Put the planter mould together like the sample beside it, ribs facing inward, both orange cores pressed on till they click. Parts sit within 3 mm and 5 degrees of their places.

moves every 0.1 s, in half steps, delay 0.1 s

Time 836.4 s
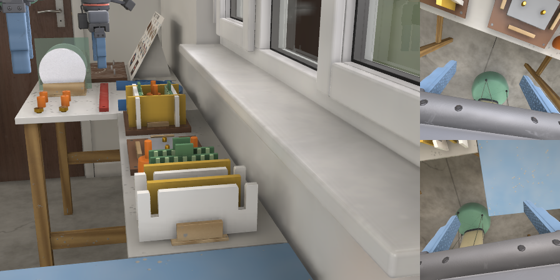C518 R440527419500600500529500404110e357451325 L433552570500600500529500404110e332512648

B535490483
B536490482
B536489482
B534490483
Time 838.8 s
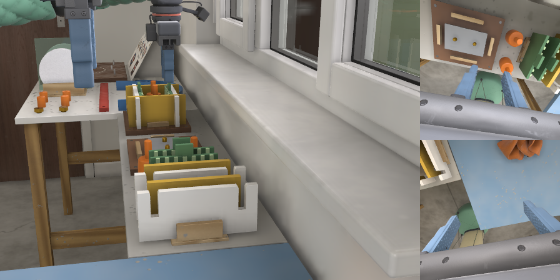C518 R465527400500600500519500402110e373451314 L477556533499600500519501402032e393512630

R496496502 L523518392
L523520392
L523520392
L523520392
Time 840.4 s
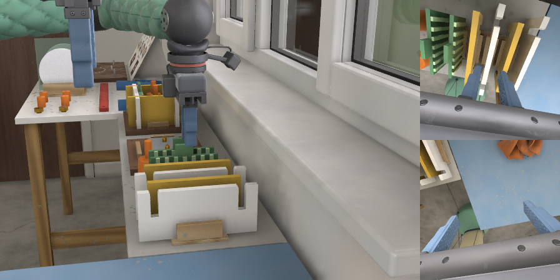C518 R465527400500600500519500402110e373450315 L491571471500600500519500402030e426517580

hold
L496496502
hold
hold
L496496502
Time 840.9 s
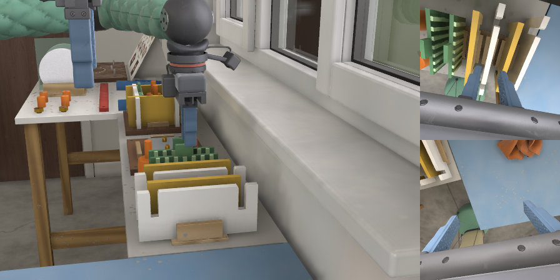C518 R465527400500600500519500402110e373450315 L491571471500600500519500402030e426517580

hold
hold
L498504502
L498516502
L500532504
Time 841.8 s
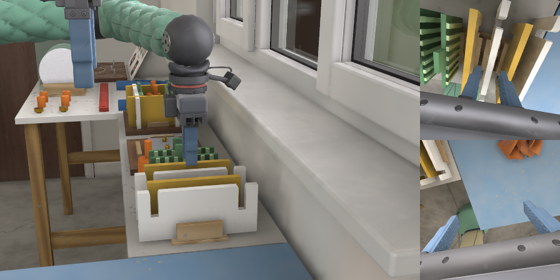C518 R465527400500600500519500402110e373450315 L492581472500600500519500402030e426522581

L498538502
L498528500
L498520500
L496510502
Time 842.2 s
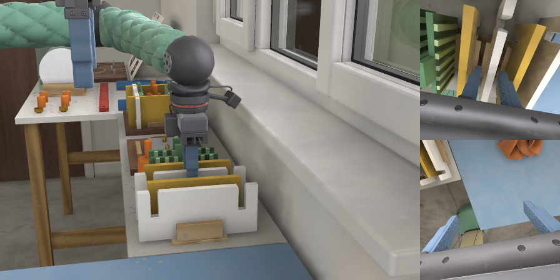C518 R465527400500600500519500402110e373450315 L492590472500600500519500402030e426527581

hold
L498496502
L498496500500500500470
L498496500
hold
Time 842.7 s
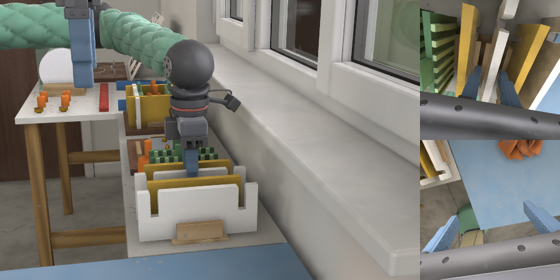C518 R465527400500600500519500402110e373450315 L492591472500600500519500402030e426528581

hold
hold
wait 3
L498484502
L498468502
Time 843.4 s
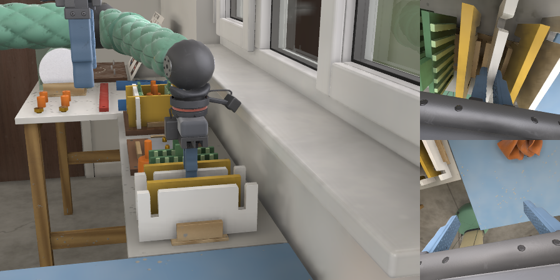C518 R465527400500600500519500402110e373450315 L492591472500600500519500402011e426528581

L496438500
L492416501
L484396505500498500500
L477390512500492500500
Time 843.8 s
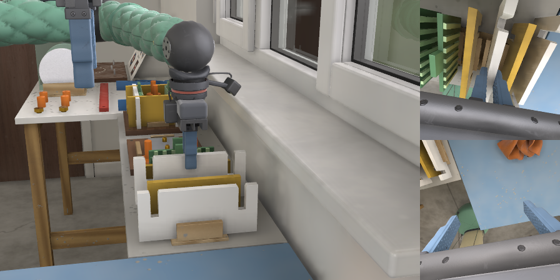C518 R465527400500600500519500402110e373450315 L491580472500600500519500402011e426523581

L475404536500480500500
L481430560500468500500e481466538
L489454579500462500500e476476548
L491472581500460502500
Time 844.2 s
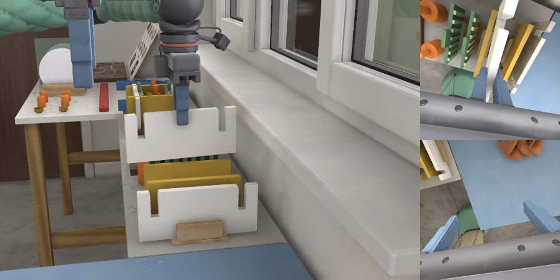C518 R465527400500600500519500402110e373450315 L487562478500600500532500405011e423513588

L493486579500460502500
L496490579500460500500
L497494581500460500500
L495494581500462500500
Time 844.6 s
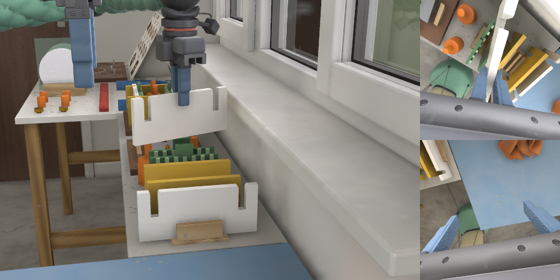C518 R465527400500600500519500402110e373450315 L487558495500600500558500418011e416510600

L495494583502460500500
L497494583502460500500
L496494579500460500500e471500541
L496494579500460500500e469500541
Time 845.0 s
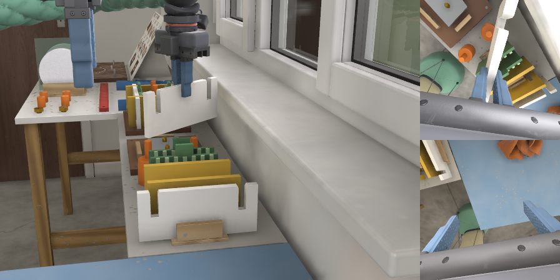C518 R465527400500600500519500402110e373451315 L486558511500600500578500438011e409511611

L495492581500460500500e467498541
L495494583500460500500
L497492583500460500500
L496494579500460500500
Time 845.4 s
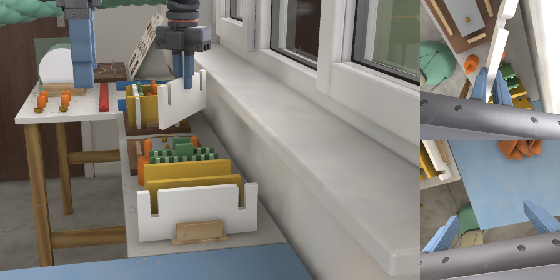C518 R465527400500600500519500402110e373450314 L486557528500600500593500463011e401509622

L496494579500460500500
L495498583502460500500
L495506583502460500500
L496518579500462500500
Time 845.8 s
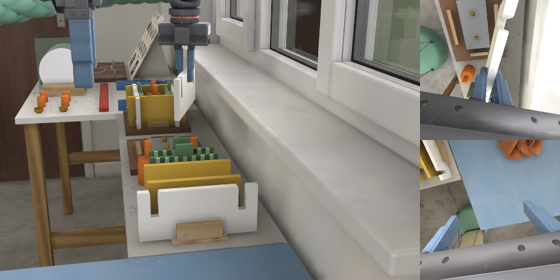C518 R465527400500600500519500402110e373451314 L486557544500600500600500491011e393510630

L498538568500466500500
L497556556500472500500e483524517
L497570534500482500500
L497570516500492500500
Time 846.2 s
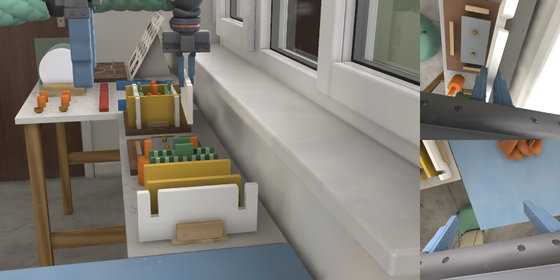C518 R465527400500600500519500402110e373451314 L486565558499600500599501515011e386514636

L498556502
L498536500
L496516500
hold
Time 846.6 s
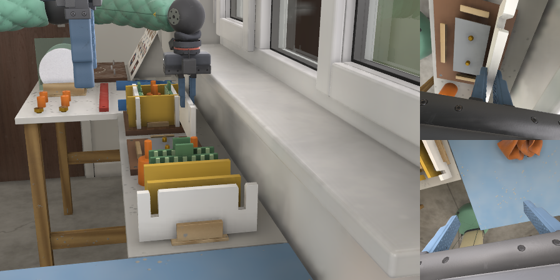C518 R465527400500600500519500402110e373451314 L486577560499600500598501519011e386519638

hold
hold
L498506500
L498518498500500498500
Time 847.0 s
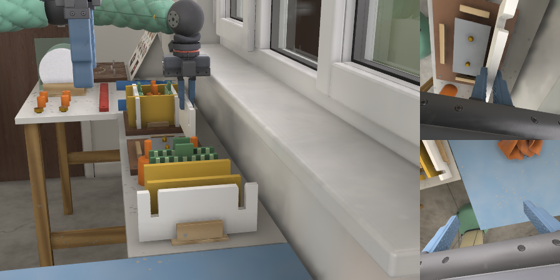C518 R465527400500600500519500402110e373451314 L485578560499600500598501519011e385519638

L498530500
L498532500
L500530502498500500500
L502520500
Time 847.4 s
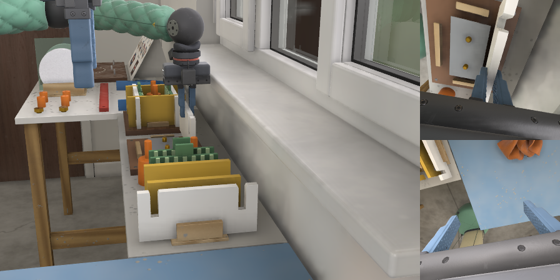C518 R465527400500600500519500402110e373451314 L486584560500600500598500519011e386522638

L500514502
L498510502
hold
L498500500
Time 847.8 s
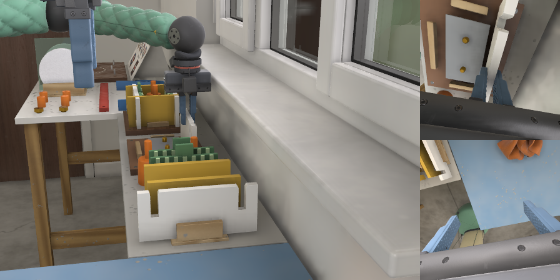C518 R465527400500600500519500402110e373451314 L486588560500600499598500519011e386524638

hold
hold
L498500502500498500519
hold
hold
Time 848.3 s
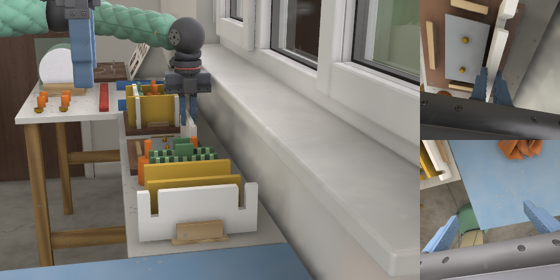C518 R465527400500600500519500402110e373451314 L486588560500600499598500520015e386524638

hold
hold
hold
L496484500
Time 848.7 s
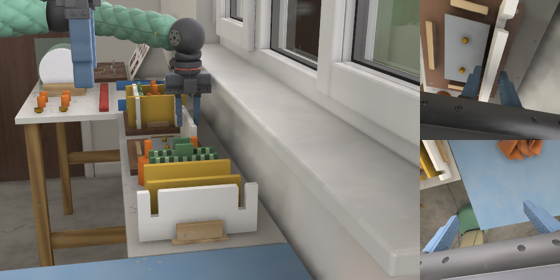C518 R465527400500600500519500402110e373451314 L486589560500600499598500520030e386524638

L498470500500502500500
L500446494500504500500
L499430482500508500500e517472485
L502430454500520500500e534468469
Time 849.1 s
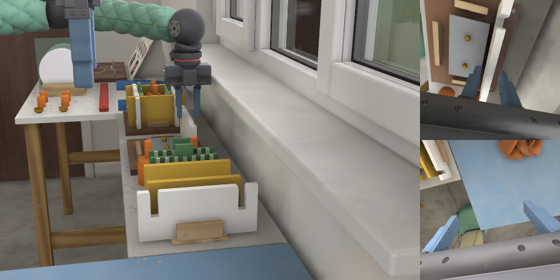C518 R465527400500600500519500402110e373451314 L486581559500600500598500518030e386522637

L504442427500530500500
L507466411500536500500
L508482407500540500500
L507496409500540500500
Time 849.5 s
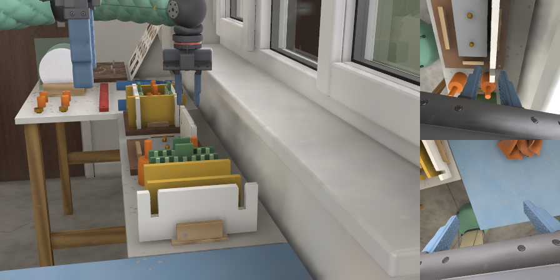C518 R465527400500600500519500402110e373451314 L488572544500600500600500496030e393516631

L506498407500540498500
L506500407498538498500e555500437
L506500405498538500500e555500433
L507500409500538500500e553506433
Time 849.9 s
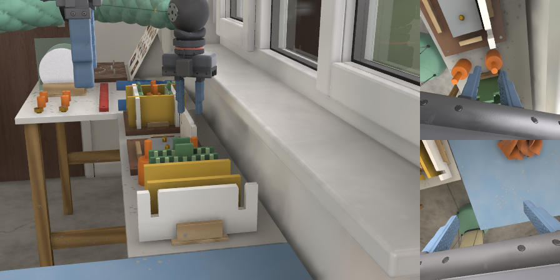C518 R465527400500600500519500402110e373451314 L489572525500600500595500469030e403516620

L506500407500540498500
L508498407500540498500
L506502407500540500500
L506500405500540500500
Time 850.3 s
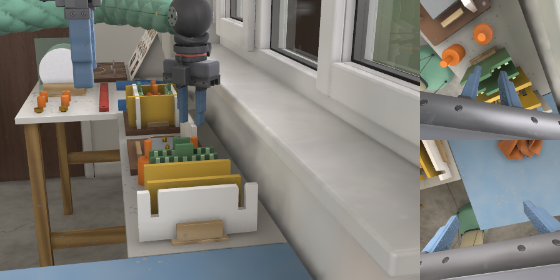C518 R465527400500600500519500402110e373450315 L491572505500600500583500444030e412516607

L506500407500538500500
L506498407500538498500
L506500407498540498500
L507500409498540500500
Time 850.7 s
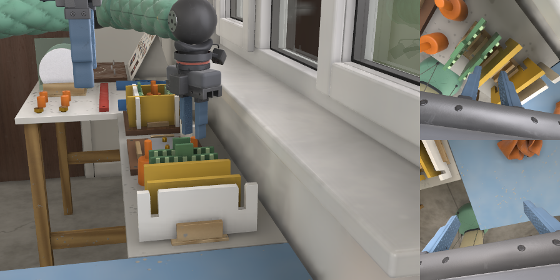C518 R465527400500600500519500402110e373450315 L493573485500600500564500423030e421517592

L507500409500538500500
L507500409500538498500
L507502409500538498500e529506411
L507504415500536500500e525506414
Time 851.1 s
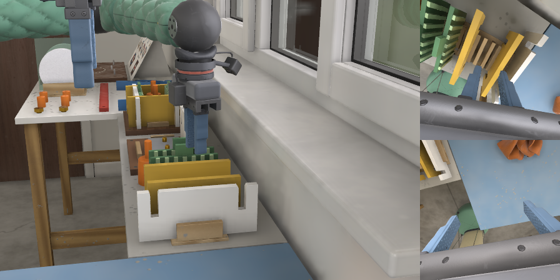C518 R465527400500600500519500402110e373450315 L495574466500600500540500408030e428518576

L504504423500532500500
L502508448498522500500
L500512472498512498500
L499506490
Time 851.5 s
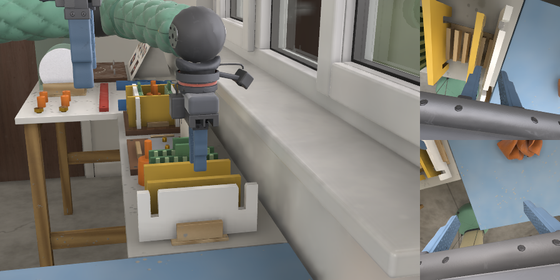C518 R465527400500600500519500402110e373450315 L496576452500600500521500402030e431519562

L498498500500502498500
hold
L498496502500500500500
hold
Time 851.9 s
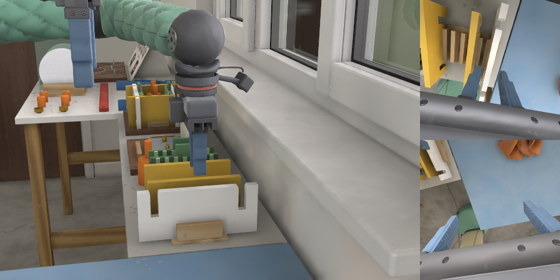C518 R465527400500600500519500402110e373450315 L496577451500600500519500402030e432519561

L498504500
L498514502
L498530502
L498542502
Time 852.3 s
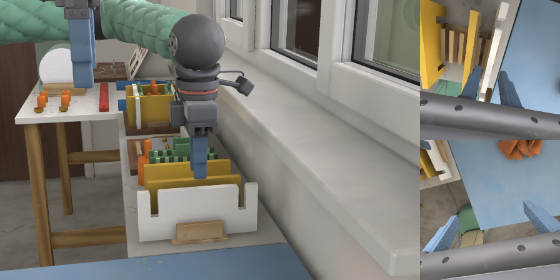C518 R465527400500600500519500402110e373450315 L496579451500600500519500402030e432520561

L496546500
L496540500
L498528502
L498520502
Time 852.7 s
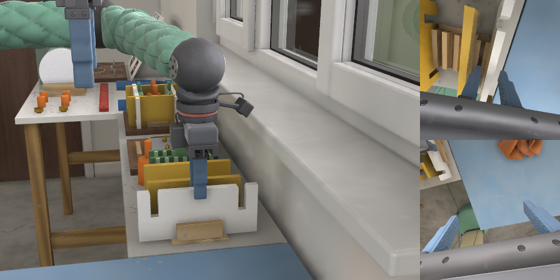C518 R465527400500600500519500402110e373450315 L496588451500600500519500402030e432525561

L498510502
hold
hold
L496496500500500500470
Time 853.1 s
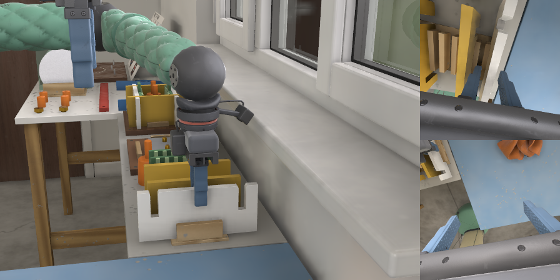C518 R465527400500600500519500402110e373450315 L496591451500600500519500402030e432527561

hold
hold
L498496502
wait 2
L498484502
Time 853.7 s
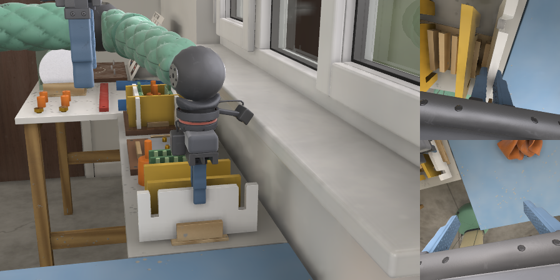C518 R465527400500600500519500402110e373450315 L496591451500600500519500402011e432527561

L496468502
L496440500
L490418499
L476398496
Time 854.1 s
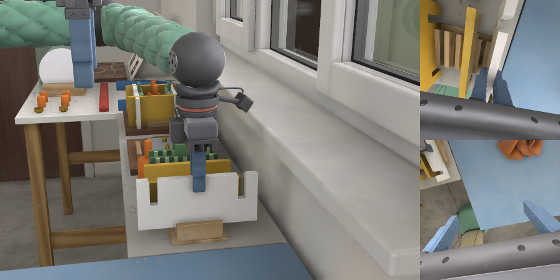C518 R465527400500600500519500402110e373450315 L496583451500600500519500402011e432524561

L458394497500498500500
L447398514500490500500
L445414539500480500500
L453440566500470500500
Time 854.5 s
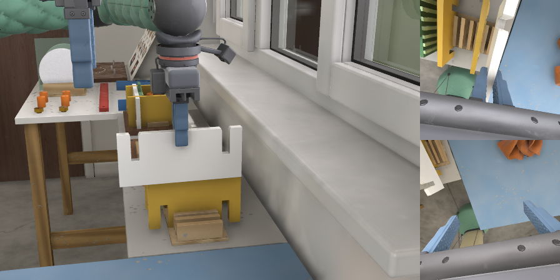C518 R465527400500600500519500402110e373450315 L488563452501600500524500403011e431513565

L459466586500464502500
L468490593500460502500
L472498595500460502500
L474504596500460500500e466504579
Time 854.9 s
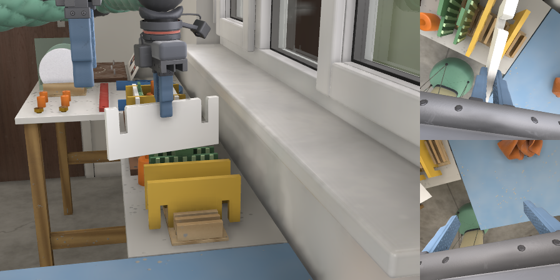C518 R465527400500600500519500402110e373450315 L480557469500600500548500412011e425509580

L474504596500460500500e464504577
L474504594500460500500e464506571
L474502594500460502500e462506569
L474504594500460502500
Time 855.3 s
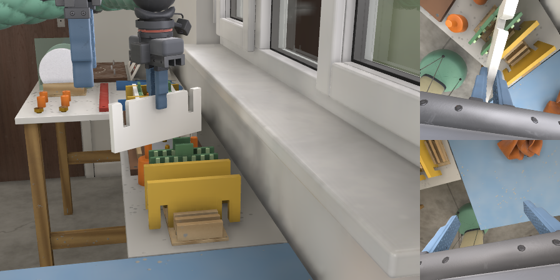C518 R465527400500600500519500402110e373450315 L475559489500600500571500429011e417508598

L476502594500460500500
L476504594500460500500
L474504596500460500500
L474504594500460500500
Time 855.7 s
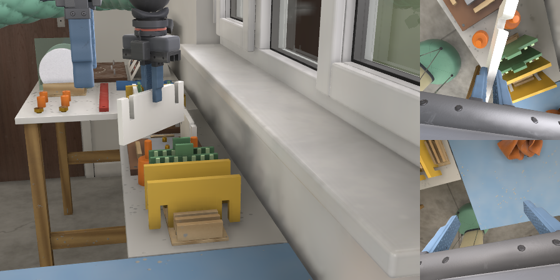C518 R465527400500600500519500402110e373450315 L471560508500600499588500452011e407509614

L474504594502460500500e447504561
L474504594502460500500e445504559
L474502593500462500500e444506555
L474506594500460502500e442512555
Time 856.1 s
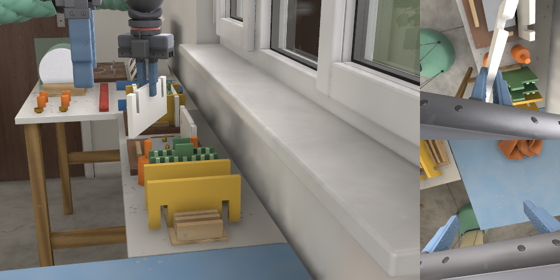C518 R465527400500600500519500402110e373451314 L466562527500600500598500479011e394510629

L474510596500460502500e440512553
L475522590500462500500
L477532586500464500500
L482548568500472500500
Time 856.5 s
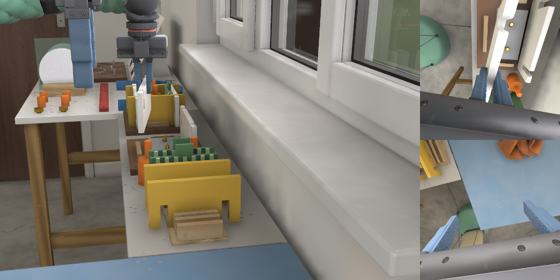C518 R465527400500600500519500402110e373451314 L461566546500600500600500507011e380512641

L486558547500480500500
L492554525500490500500
L497536510
L498514500
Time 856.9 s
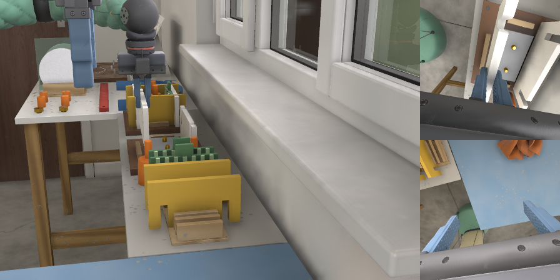C518 R465527400500600500519500402110e373451314 L459577555500600500598500519011e373518647

hold
L498496500
hold
L498498502
L498508502
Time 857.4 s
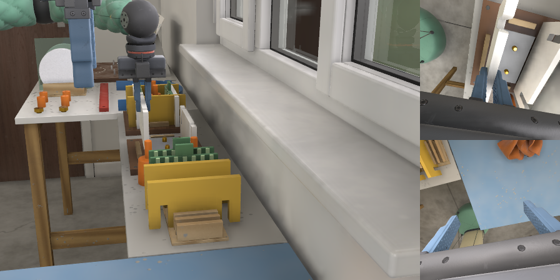C518 R465527400500600500519500402110e373451314 L459578555500600500598500519011e373519647

L496518500500498498500
L496528500e508510495
L496530500
L496528500
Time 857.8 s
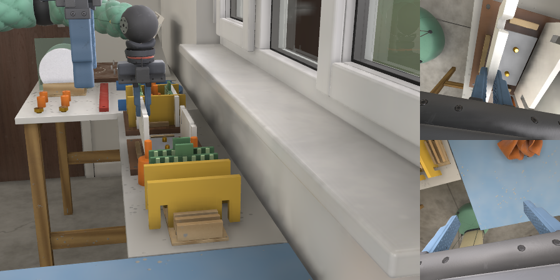C518 R465527400500600500519500402110e373451314 L459582555500600500598500520011e373520647

L494524500
L494516500
L496510500
L498504500
